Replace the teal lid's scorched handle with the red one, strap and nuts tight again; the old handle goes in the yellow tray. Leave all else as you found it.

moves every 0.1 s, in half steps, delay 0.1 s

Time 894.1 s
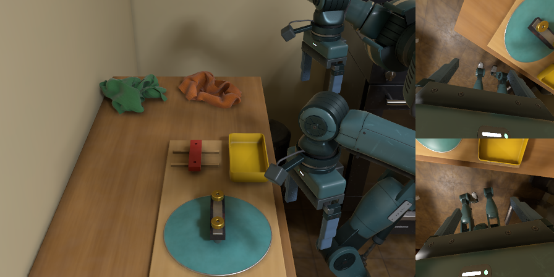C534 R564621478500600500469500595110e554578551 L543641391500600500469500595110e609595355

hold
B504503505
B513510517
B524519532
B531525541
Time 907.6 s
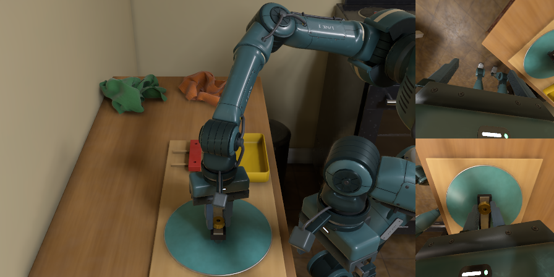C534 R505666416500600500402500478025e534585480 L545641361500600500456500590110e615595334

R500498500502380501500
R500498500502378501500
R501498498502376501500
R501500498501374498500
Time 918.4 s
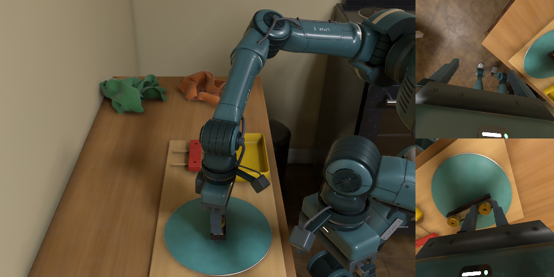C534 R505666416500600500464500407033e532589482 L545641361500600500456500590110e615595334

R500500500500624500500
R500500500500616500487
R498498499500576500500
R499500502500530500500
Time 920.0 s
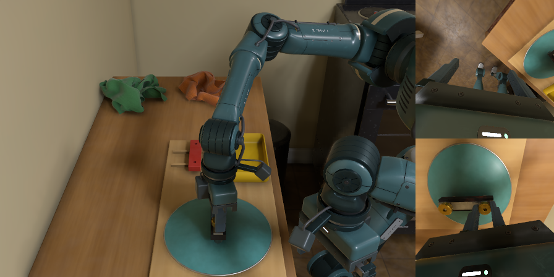C534 R505666416500600500529500404025e531592483 L545641361500600500456500590110e615595334

R500500500503374499500
R500500500503376499500e501504503
R500500500502376501500
R500500500502376501500
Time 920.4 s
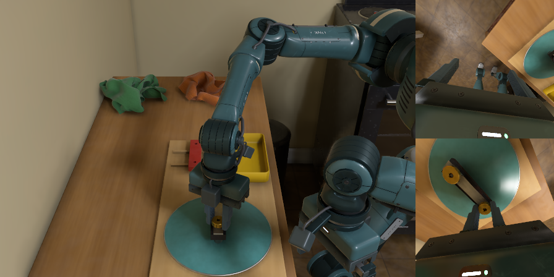C534 R505666416500600500592500462025e531594484 L545641361500600500456500590110e615595334

R500500500502376501500
R500500500502374501500
R500502500502376501500
R500502500502376501500
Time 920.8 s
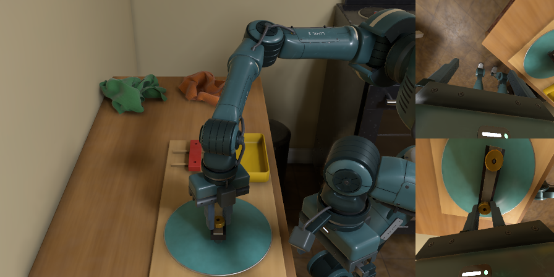C534 R505666416500600500588500547025e530596485 L545641361500600500456500590110e615595334

R500502500503376499500
R500502500503374499500
R500502500501374498500e500502500
R500502500501376498500
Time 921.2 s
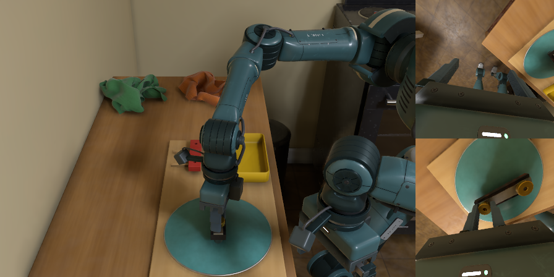C534 R505666416500600500519500598025e530598485 L546641361500600500456500590110e615595334

R501502498502374501500
R501502498502384501500
R501502498502424501500
hold
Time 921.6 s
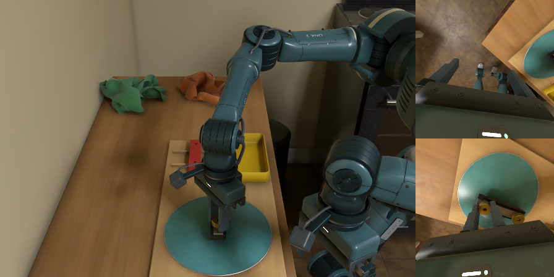C534 R505666416500600500438500578025e530599486 L545641361500600500456500590110e615595334

hold
R500502500500500500500
hold
hold
R501502498500502500510
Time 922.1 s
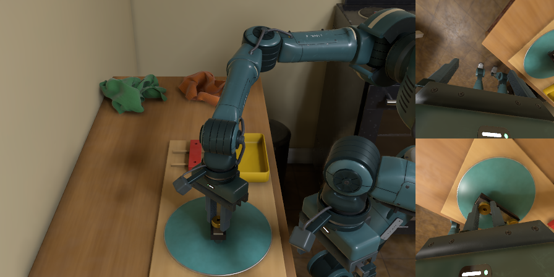C534 R505666416500600500427500569025e530599486 L546641361500600500456500590110e615595334

R501502498500512500508
R500500500500550500500
R499498502500592500500
R500498500500616500500
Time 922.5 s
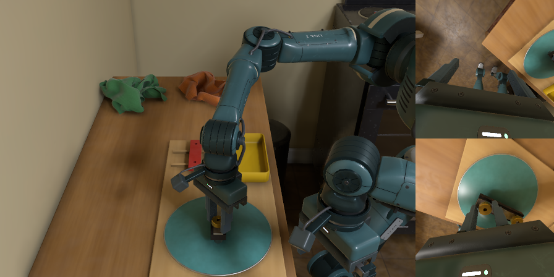C534 R505666416500600500445500583033e530599486 L545641361500600500456500590110e615595334

R500500500498624499500
R500500500498626499500e501490498
R499500502500624500500
R500500500500626500500
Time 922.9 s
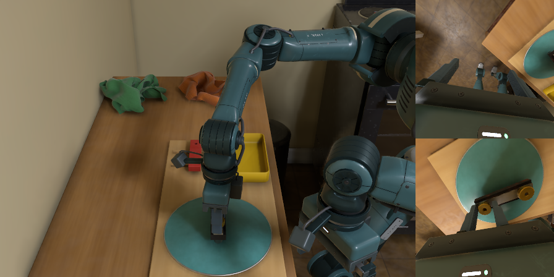C534 R505666416500600500539500592033e530598485 L545641361500600500456500590110e615595334

R500500500499624502500
R500500500499624502500e502488497
R500500500497624501500
R501500498498626499500
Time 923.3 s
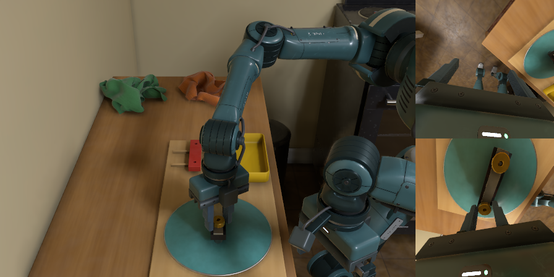C534 R505666416500600500592500538033e530596485 L546641361500600500456500590110e615595334

R500498500498624499500
R500498500500624500500e505482496
R500500500500624500500
R500500500500624500500
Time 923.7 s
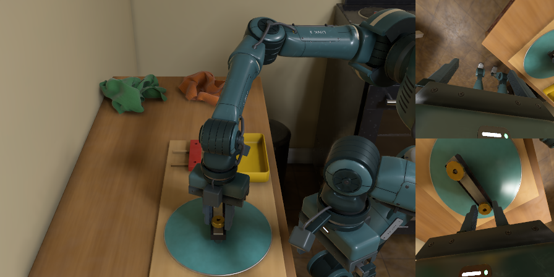C534 R505666416500600500582500443033e531593483 L545641361500600500456500590110e615595334

R500500500497624501500
R500500500499624502500
R500500500500624500500
R498500499498626499500
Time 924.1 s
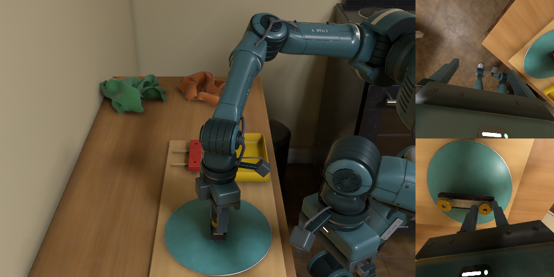C534 R505666416500600500519500402033e531591483 L545641361500600500456500590110e615595334

R499500502497624501500e505480496
R500500500500622500500
R500498500500624500500
R500500500498626499500
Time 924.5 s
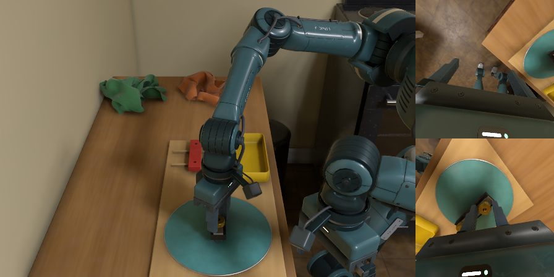C534 R505666416500600500436500423033e532588482 L546641361500600500456500590110e615595334

R499500502497616501487
R500500500500574500500
hold
hold
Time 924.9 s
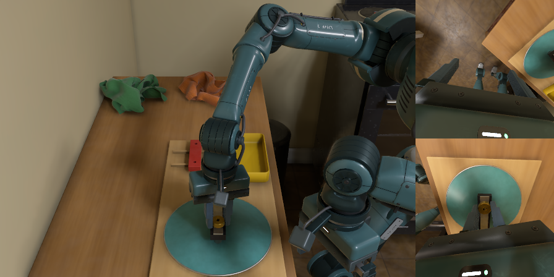C534 R505666416500600500402500479026e533586481 L546641361500600500456500590110e615595334

R500500500500492500500
R500500500500450500494
R501500498500406500500
R501500498500380500500
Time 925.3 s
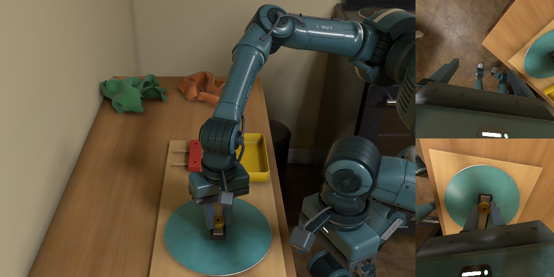C534 R505666416500600500409500458025e533586481 L545641361500600500456500590110e615595334

R501500498503376499500
R503500499503376499500
R503500499502376501500e496510502
R503502499501374498500
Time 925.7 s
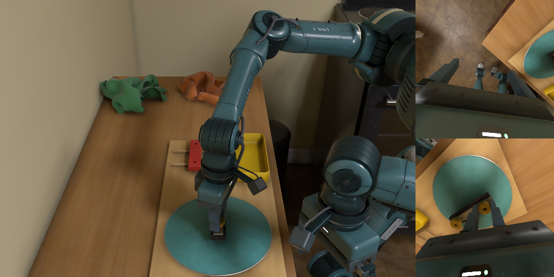C534 R505665416500600500474500403025e532590482 L545641361500600500456500590110e615595334

R502502501501376498500
R502502501503376499500
R502502501502376501500
R502502501503374499500
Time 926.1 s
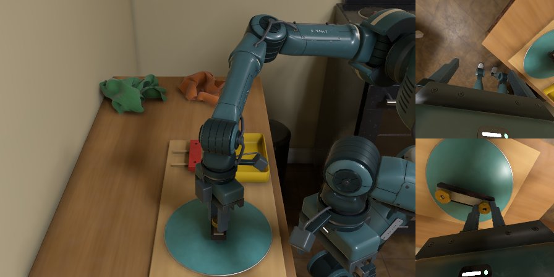C534 R505665416500600500559500419025e531592483 L545641361500600500456500590110e616595334

R501502503503376499500
R501502503502374501500e498506503
R501502503502374501500
R501502503502376501500
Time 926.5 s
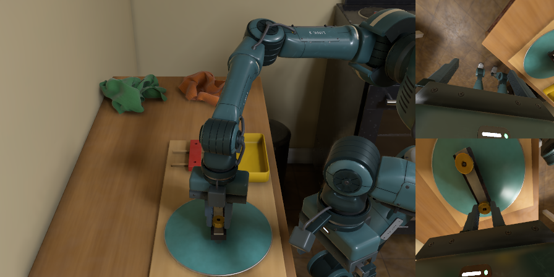C534 R505665416500600500600500494025e530595484 L545641361500600500456500590110e616595334

R499502502502376501500
R499502502502376501500
R499502502502376501500
R499502502502376501500
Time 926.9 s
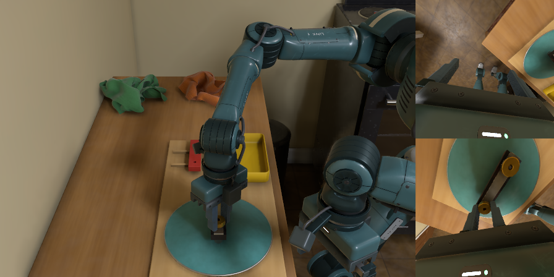C534 R505665416500600500568500574025e530597485 L546641361500600500456500590110e615595334

R497502501502374501500e500504500
R497502501502376501500
R497502501502376501500
R498502499502376501500
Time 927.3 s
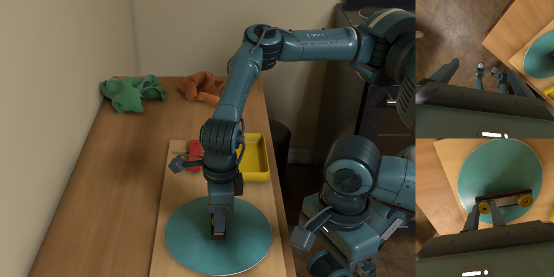C534 R505665416500600500486500599025e530598485 L546641361500600500456500590110e615595334

R498500499502384501500
R498496499500424500500
R498492499
R498484499
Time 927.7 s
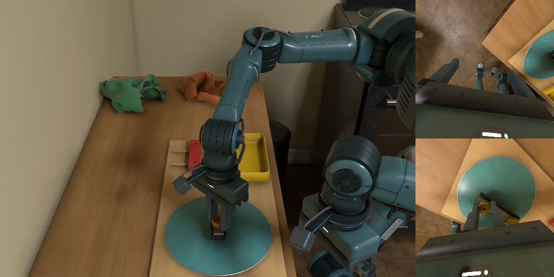C534 R505665416500600500427500569025e530600486 L545641361500600500456500590110e615595334

R498480499499500502500
R498484499
R500494500
hold
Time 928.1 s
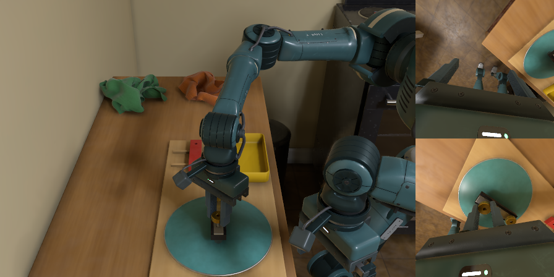C534 R505662416500600500427500568025e530598486 L545641361500600500456500590110e615595334

hold
R501484510500524500500
R500472526500550500500
R497474550500576500500e495472549
R497492569500592500500e495478568
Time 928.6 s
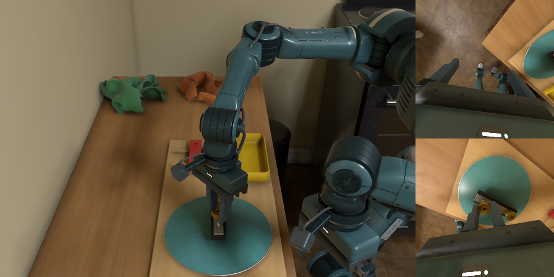C534 R505659418500600500440500580025e529596489 L545641361500600500456500590110e615595334

R498506579498602499500e496484575
R500512580498604499500
R499512582499602497500
R499514582501602498500
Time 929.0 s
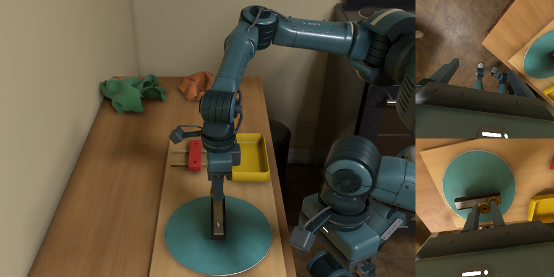C534 R505659433499600500504500600025e529593503 L545641361500600500456500590110e615595334

R498516579500602500500
R498518579500604500500
R497524576500602500500e513502562
R498532572500604500500e514504556
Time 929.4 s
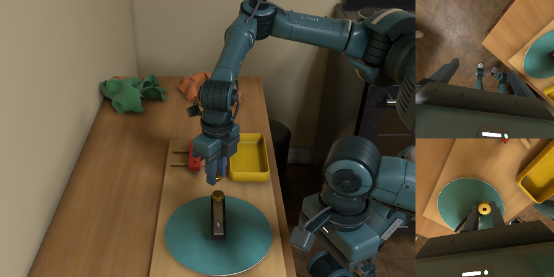C534 R504662450500600500570500571025e530593519 L545641361500600500456500590110e615595334

R499542566500602500500e513512548
R499552558500602500500e511518540
R500560542500596500500e505520522
R500562526500586500500e500522507
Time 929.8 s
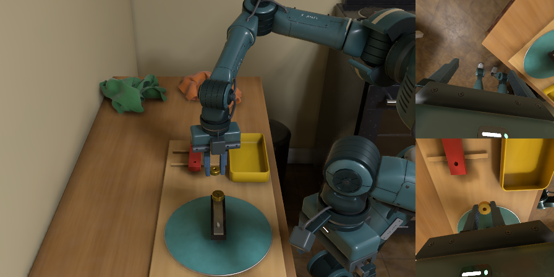C534 R504671464500600500600500506025e533595529 L545641361500600500456500590110e615595334

R500552512500556500500
R500536504500524500500
R500518500
hold
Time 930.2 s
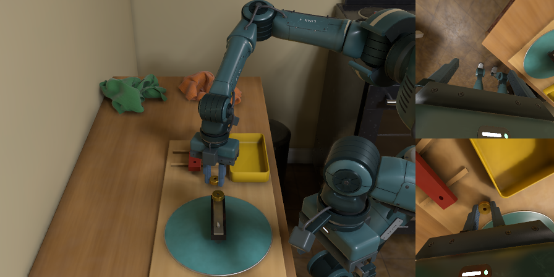C534 R504681467500600500594500465025e533599530 L545641361500600500456500590110e615595334

hold
R501504498500500500513
hold
hold
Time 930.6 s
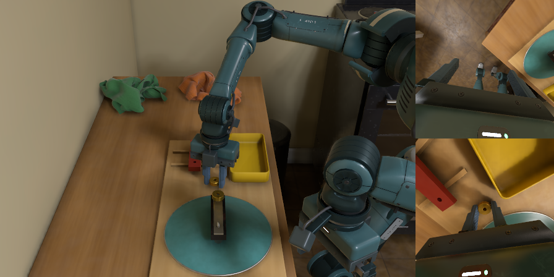C534 R504682467500600501593500464033e533599530 L546641361500600500456500590110e615595334

R500498500
hold
hold
hold
R500478500500508500500
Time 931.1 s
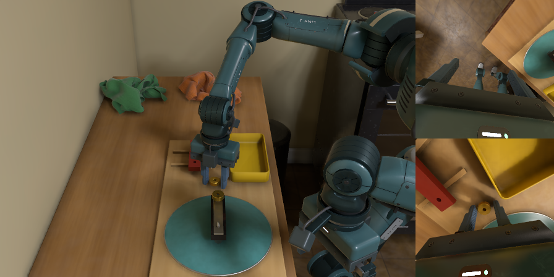C534 R504682467500600500593500464038e533599530 L545641361500600500456500590110e615595334

R500456500500522500500
R499438497500554500500
R500432493500584500500
R500430486500602500500e504466498
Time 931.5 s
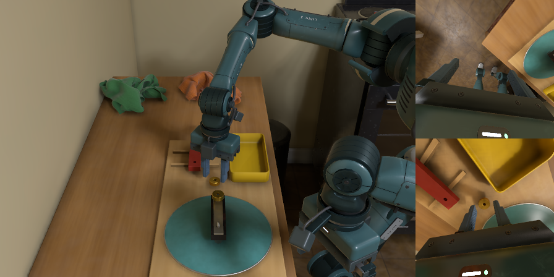C534 R504675467500600500585500448038e533597531 L546641361500600500456500590110e615595334

R501432479499604502500e502464489
R500436469500604500500e499464478
R501442461498604499500e496468469
R501454449500602500500
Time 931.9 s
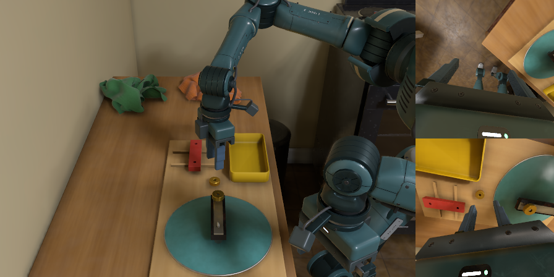C534 R504661463500600500529500404038e534590529 L546641361500600500456500590110e615595334

R503466438500602500500
R503480431500604500500
R502490428499606502500
R503504431499604502500e493486432
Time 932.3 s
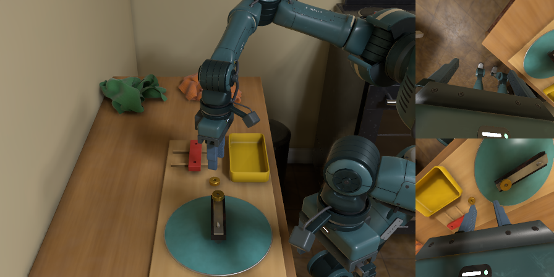C534 R505653451500600500457500410038e532585519 L545641361500600500456500590110e615595334

R504516434497600501500e495490433
R501526453498584499500
R500532477500562500500
R500524493500534500500
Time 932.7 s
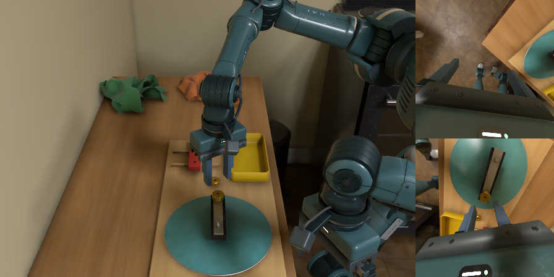C534 R505655438500600500410500457038e531583506 L546641361500600500456500590110e615595334

hold
hold
hold
hold
R501514498
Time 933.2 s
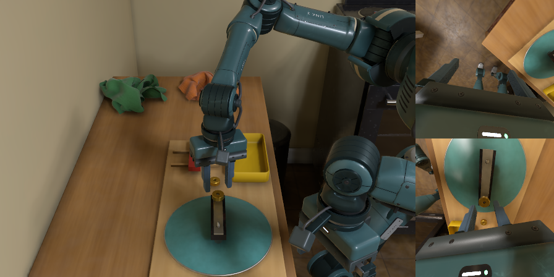C534 R505659437500600500404500471038e530584504 L545641361500600500456500590110e615595334

R503530499
R503538499
R500532500
R500522500
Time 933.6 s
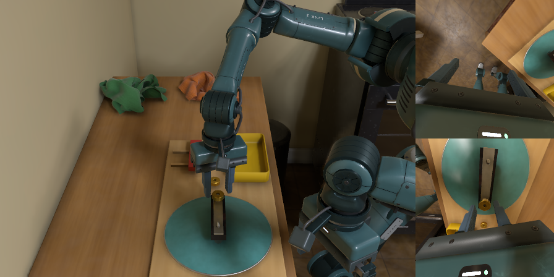C534 R506663437500600500404500471038e530586504 L545641361500600500456500590110e615595334

R500512500
hold
hold
R500500500499500502479
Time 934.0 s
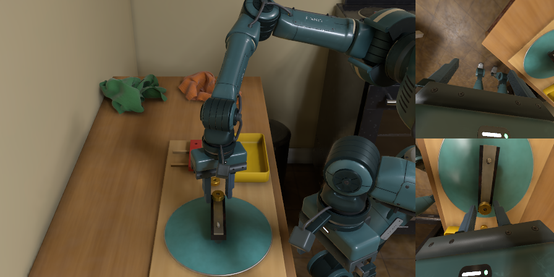C534 R506666437500600500404500471038e530588503 L545641361500600500456500590110e615595334

hold
R500500500500500500500
hold
R500500500
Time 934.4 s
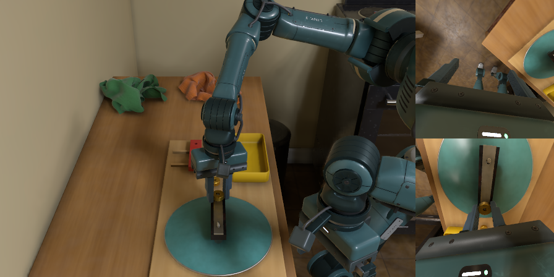C534 R506666437500600500404500471026e530588503 L545641361500600500456500590110e615595334

hold
hold
R500500500500500500490
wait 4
R500502500500492500500
R500504500500484500500
R500504500500472500500
R500504500500464500500
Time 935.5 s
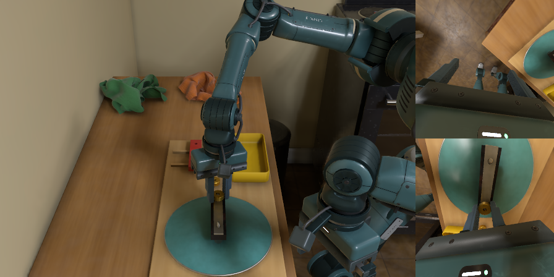C534 R506666437500600500406500467025e529588503 L546641361500600500456500590110e615595334

R500504500500456500500
R500504500500452500500
R500504500500450500500
R500504500500452500500
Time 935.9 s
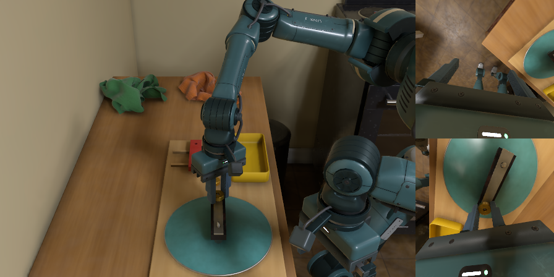C534 R506666437500600499419500441025e529589504 L546641361500600500456500590110e615595334

R500502500500454500500
R500500500500460500500
R500500500500476500500
hold
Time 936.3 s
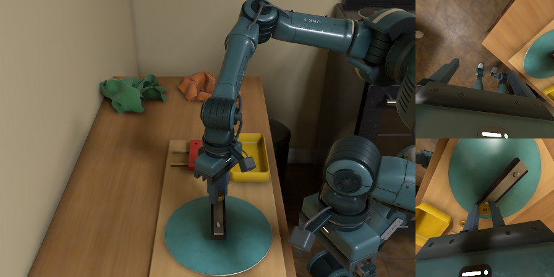C534 R506666437500600499442499419025e529590505 L546641361500600500456500590110e615595334

hold
R500500500502454501500
R500500500503408499500e499504497
R500500500503384499500
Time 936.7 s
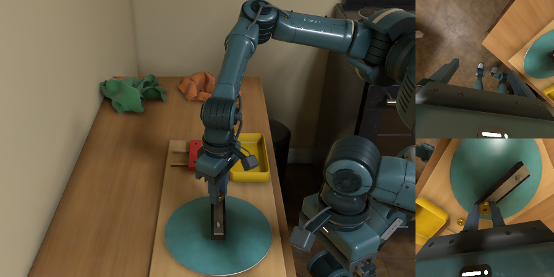C534 R506666437500600499454499411025e529591505 L545641361500600500456500590110e615595334

R501500498502384501500
R501500498500384500500
R501500498500384500500
R501500498502384501500
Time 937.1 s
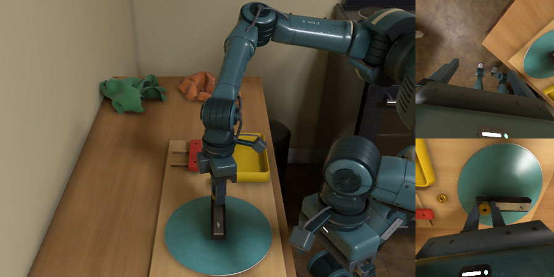C534 R506666437500600500534500406025e529593505 L545641361500600500456500590110e615595334

R501500498502384501500e500502500
R500500500502384501500
R500500500502384501500
R500500500502384501500
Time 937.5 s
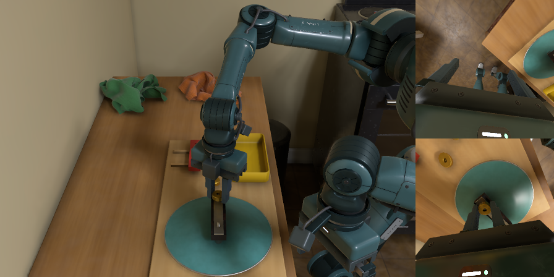C534 R506666437500600500592500461025e528594506 L545641361500600500456500590110e615595334

R500500500502384501500
R501500498502382501500
R501500498502384501500
R501500498500384500500e500502500
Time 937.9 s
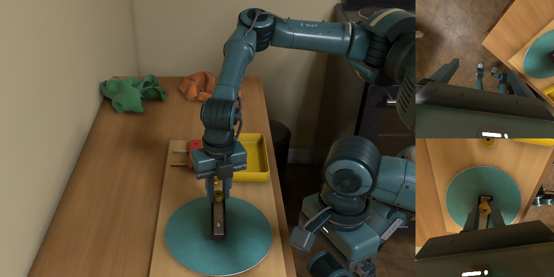C534 R506666437500600500591500541025e528596506 L545641361500600500456500590110e615595334

R500500500501384498500
R500500500503384499500
R500500500502384501500
R500500500500384500500
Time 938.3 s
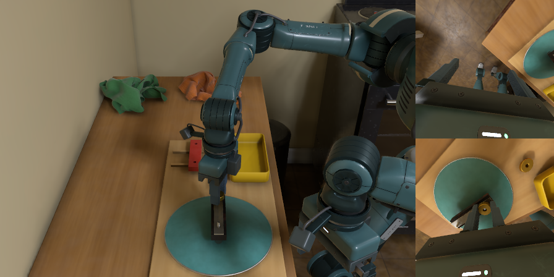C534 R506666437500600500531500595025e528597506 L545641361500600500456500590110e615595334

R501500498500384500500
R501500498502384501500e500500500
R500500500502392501500
R500500500502428501500
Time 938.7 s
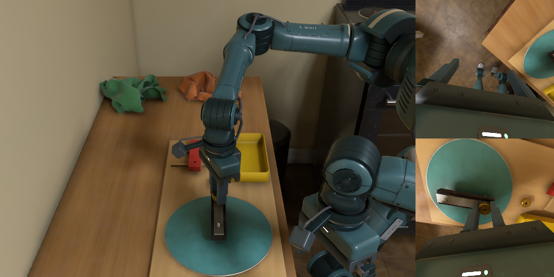C534 R506666437500600500452500587025e528599507 L545641361500600500456500590110e615595334

hold
hold
hold
R500500500502502501510
R500500500502512501508
